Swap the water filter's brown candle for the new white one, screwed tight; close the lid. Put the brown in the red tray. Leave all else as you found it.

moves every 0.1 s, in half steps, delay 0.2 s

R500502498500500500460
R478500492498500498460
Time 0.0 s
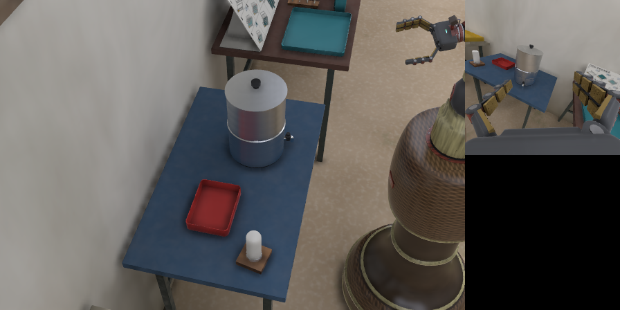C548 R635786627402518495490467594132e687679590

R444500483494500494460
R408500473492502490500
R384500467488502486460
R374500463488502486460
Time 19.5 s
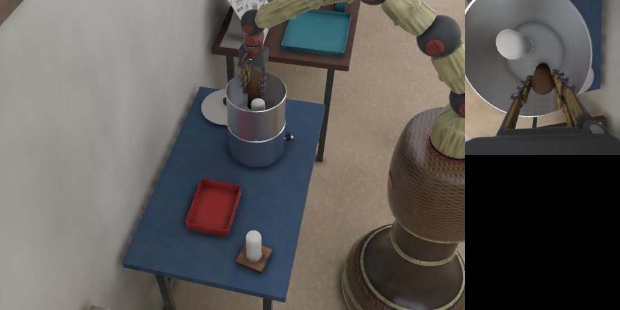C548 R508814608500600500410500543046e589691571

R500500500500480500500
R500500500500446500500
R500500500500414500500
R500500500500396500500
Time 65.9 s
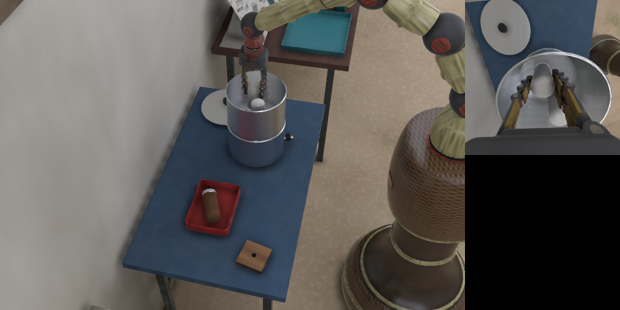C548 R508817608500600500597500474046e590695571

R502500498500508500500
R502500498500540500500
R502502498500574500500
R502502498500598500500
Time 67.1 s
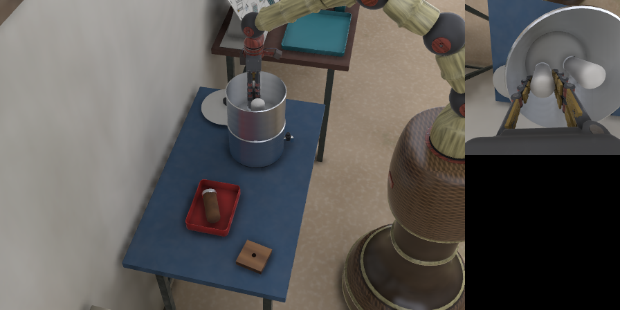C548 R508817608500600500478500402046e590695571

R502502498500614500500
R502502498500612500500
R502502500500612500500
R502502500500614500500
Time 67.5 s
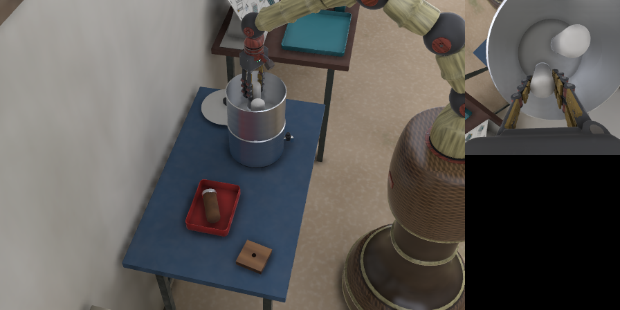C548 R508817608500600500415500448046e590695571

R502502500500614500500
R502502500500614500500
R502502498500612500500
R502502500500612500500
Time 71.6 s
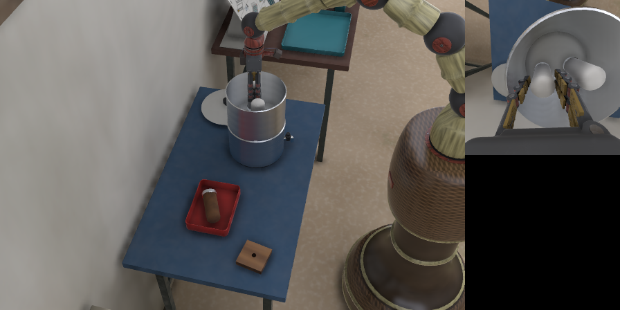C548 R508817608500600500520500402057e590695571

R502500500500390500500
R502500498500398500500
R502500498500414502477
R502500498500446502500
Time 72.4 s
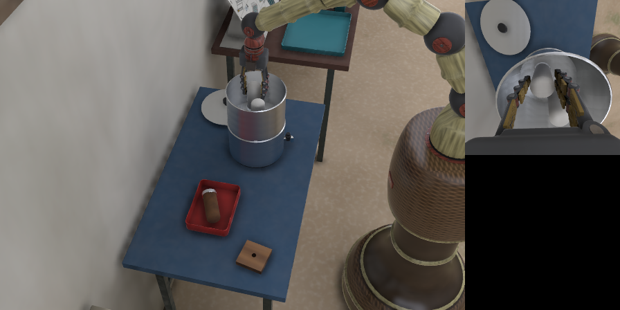C548 R508817608500600500596500474052e590695571

hold
hold
hold
hold
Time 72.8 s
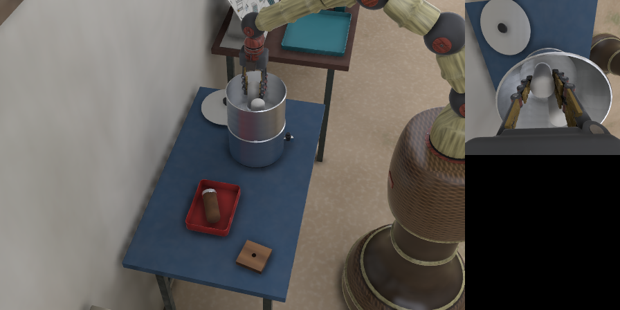C548 R508817608500600500596500474047e590695571

R502500498502506500500
R502500498500536500500
R502502498500572500500
R502502500500596500500
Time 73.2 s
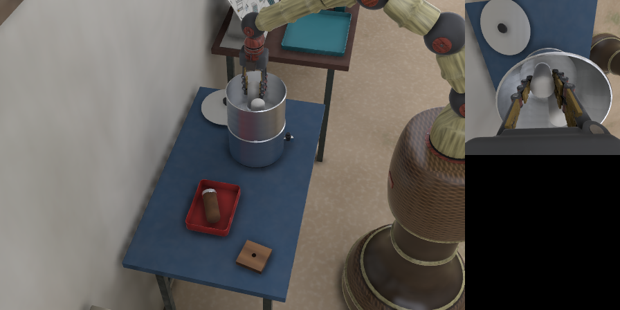C548 R508817608500600500594500465046e590695571

R502502500500604500500
R502502500500608500500
R502502498500610500500
R502502498500610500500
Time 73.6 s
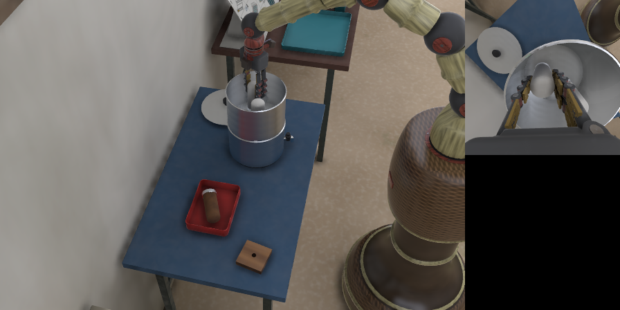C548 R508817608500600500548500412046e590695571

R502504498500608500500
R502504500498608500500
R502504500498608500500
R502504500498610500500
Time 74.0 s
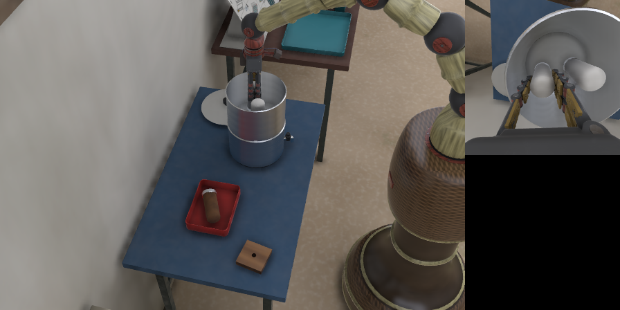C548 R508817608500600500483500401046e590695571

R502504500498610500500
R502504500498610500500
R502504500500608500500
R502504500500608502500
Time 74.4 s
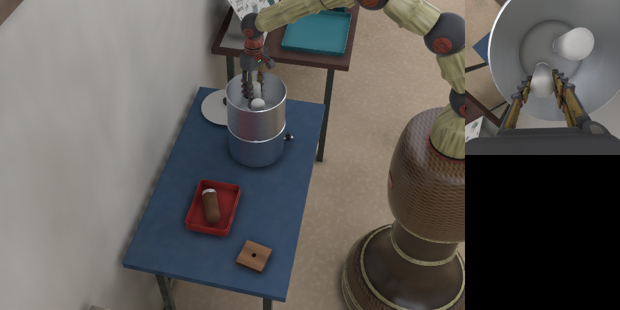C548 R508817608500600500419501441046e590695571

R502504500500608502500
R502504500500606502500
R502504500500600502500
R502504500500584502500
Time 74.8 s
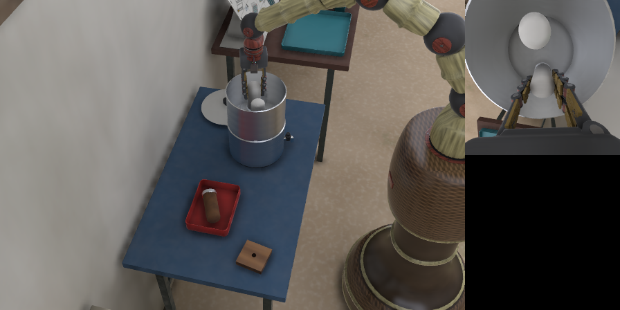C548 R508817608501600500401501513046e590696571

R502504500500570502500
R502506500500560502500
R502506500500558502500
R502506500500558500500
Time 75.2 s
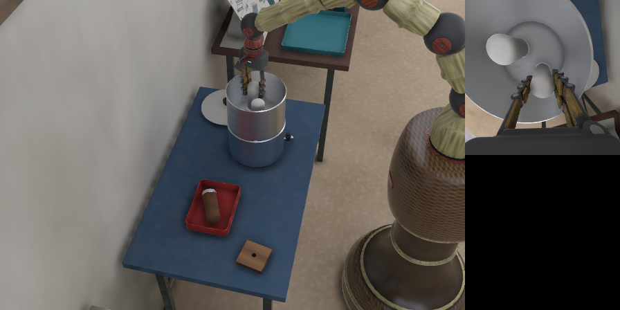C548 R508817608500600500423500564046e590696571

R502506500500560500500
R502508500500558500500
R502508500500554500500
R502508500500540500500
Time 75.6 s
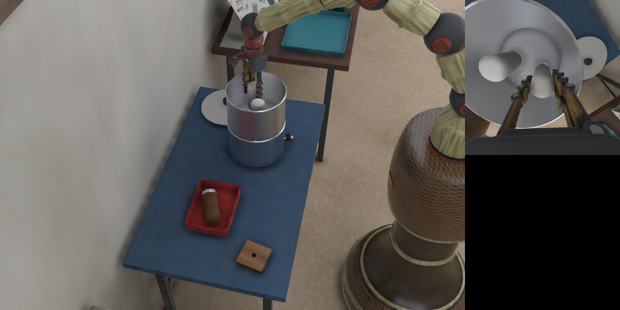C548 R508817608500600500454500589047e590696571

Re494494502
hold
hold
hold
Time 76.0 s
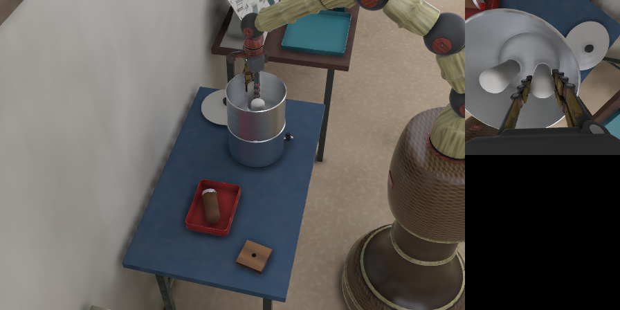C548 R508817608500600500471500596046e589695571

R504506500500506500511
hold
hold
hold
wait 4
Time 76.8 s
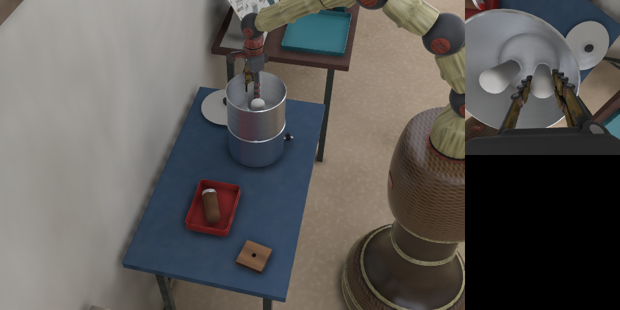C548 R508818608500600500471500596049e589695571

R502494498
R502470498
R500440498
R500414498
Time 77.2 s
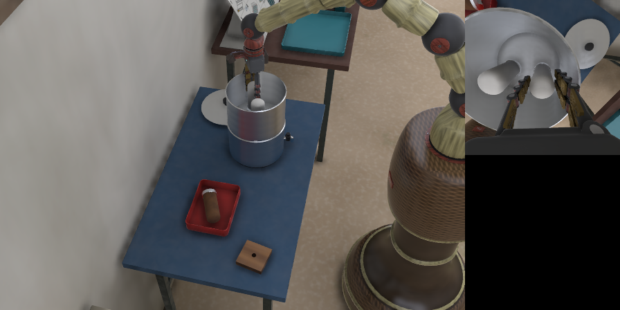C548 R508817608500600500473500596057e590694571

R500408502502502502500
R486418524502510510500
R467438552504520518500
R449470582504528528500
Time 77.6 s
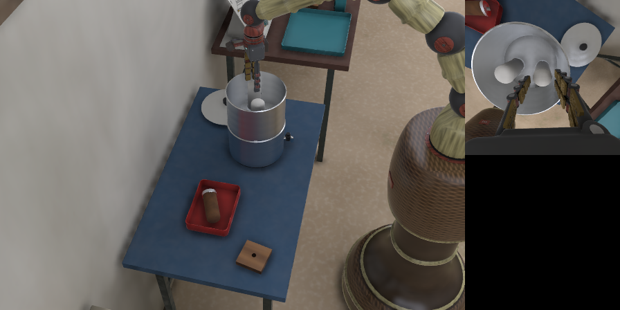C548 R507801608499600501474499597057e595687569

R439496599504532538500
R439522605502528546500
R445538601500522550500
R465562582500508550500
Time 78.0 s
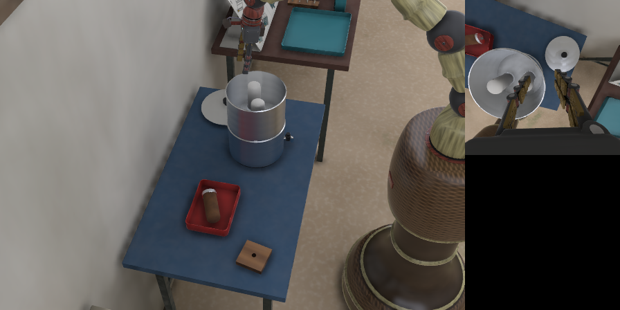C548 R495796628475597505497494600057e596690576

R485584562500496548500
R500604546502494542500
R504614540502496538503
R508624530500500532500
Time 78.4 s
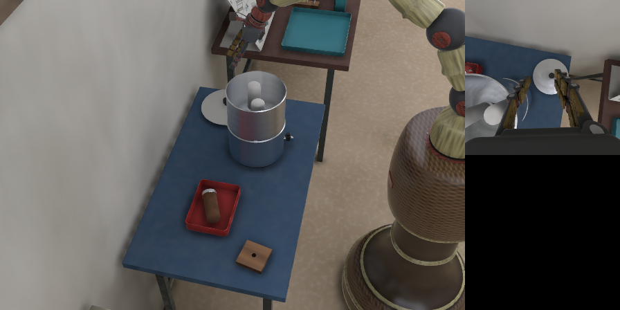C548 R489809641449586504500495600057e598698587

R510626528498502530500
R510624526498504528500
R508624522498504528500
R508614518498504524500
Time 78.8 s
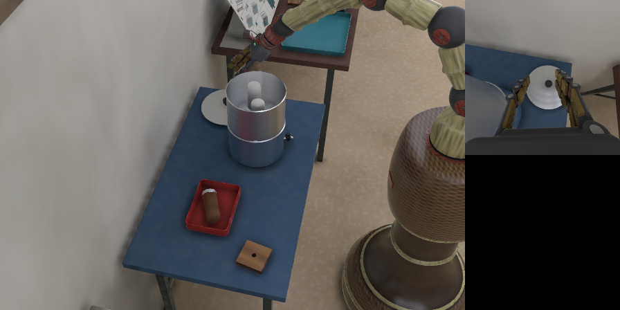C548 R490833648432573503500497600060e599719594

R508600516498504520500
R508574512498504516500
R506556506498502512500
R504532504
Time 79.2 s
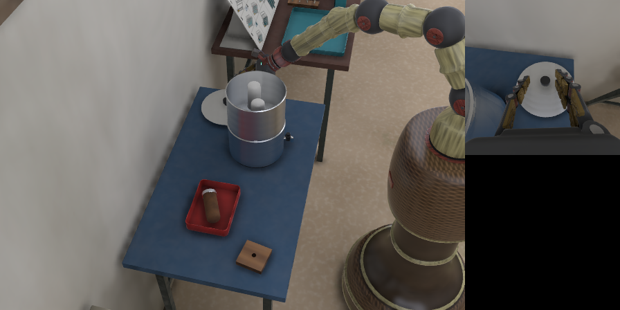C548 R491854652422562503503499600060e600741599

hold
hold
hold
R480520498500500500492
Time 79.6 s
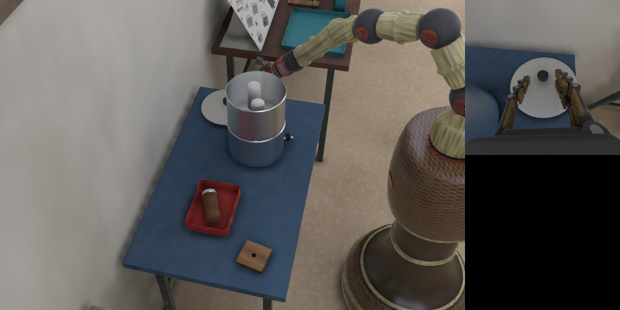C548 R491860653419559503504500600060e601746600

R460538500500500500486
R454548500
R464534502502502502460
R480516498
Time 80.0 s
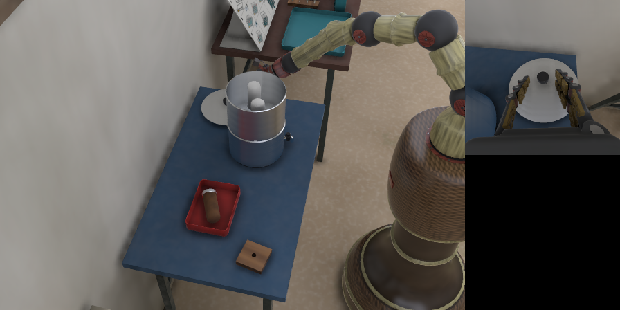C548 R486865653420559502503501600060e596753601

hold
R500500498500500500500
hold
hold
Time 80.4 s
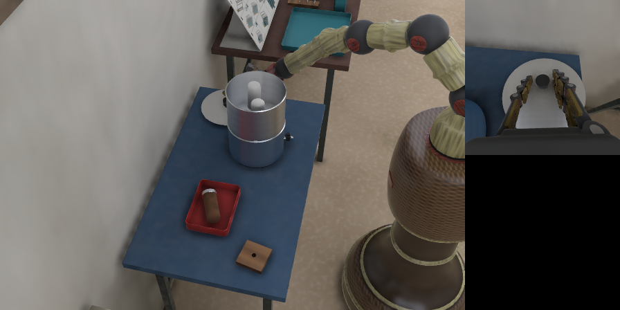C548 R482868653419559504504500600039e595756600

hold
hold
hold
hold
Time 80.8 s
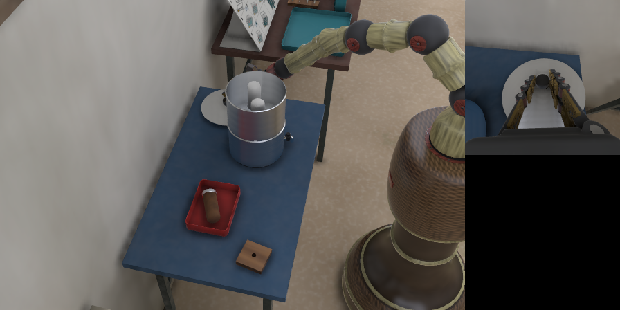C548 R482868653419559503504500600033e595756600

R502494498
R502466498
R500430502500502500500
R498392508500504500500
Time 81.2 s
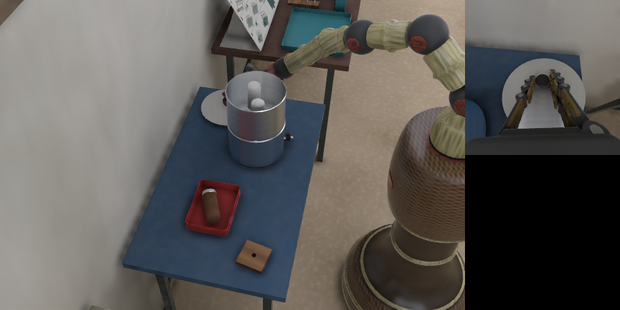C548 R482868653419559503504500600033e595755600

R498376512500506500500
R498366514500506500500
R498364512500506500500
R500364508502506500500
